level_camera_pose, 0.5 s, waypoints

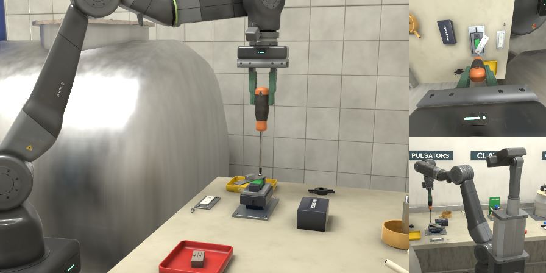R 133 115 1109, 0 100 -1, -95 0 30, 31. Camera 367, 0 18 98, 100 0 0
R533529527500600499405500530031

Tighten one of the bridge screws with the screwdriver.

R533529528501600500433500426015
